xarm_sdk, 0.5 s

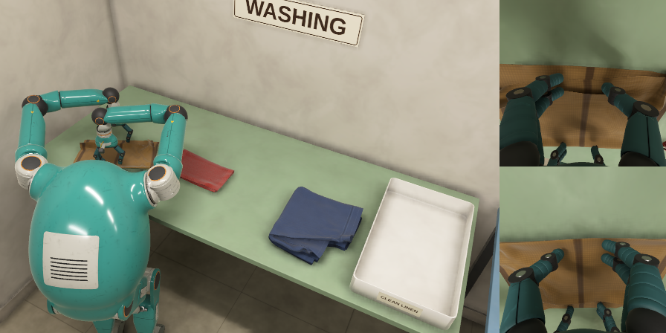R 397 77 34, 0 0 -100, -10 99 0, 56, tips 0 -37 146, 12 36 147, -12 36 147. L 562 91 26, -1 -1 -100, 9 -100 1, 57, tips 0 37 145, 12 -36 147, -12 -36 146. Base. Camera -1011 -591 1297, 75 4 -66, 8 -100 3
right.set_servo_cartesian([397.3, 76.9, 34.5, -179.9, -0.1, -174.3])
right.set_gripper_position(379)
right.move_thumb(0.0, -37.2, 145.9)
right.move_index(11.5, 36.0, 146.5)
right.move_middle(-11.5, 36.1, 146.8)
left.set_servo_cartesian([562.5, 91.2, 25.9, 179.6, 0.4, 5.2])
left.set_gripper_position(381)
left.move_thumb(0.0, 37.3, 145.1)
left.move_index(11.5, -36.2, 146.7)
left.move_middle(-11.5, -36.5, 146.3)
base.move(0.0, 0.0, 0.0)

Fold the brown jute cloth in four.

right.set_servo_cartesian([399.1, 55.6, 65.2, -179.9, -0.1, -174.3])
right.set_gripper_position(275)
right.move_thumb(0.0, -30.5, 146.0)
right.move_index(11.5, 29.0, 146.6)
right.move_middle(-11.5, 29.1, 146.8)
left.set_servo_cartesian([546.2, 112.9, 62.8, 179.6, 0.4, 5.2])
left.set_gripper_position(252)
left.move_thumb(0.0, 23.9, 144.1)
left.move_index(11.5, -24.6, 145.8)
left.move_middle(-11.5, -25.1, 145.4)
base.move(0.0, 0.2, 0.0)
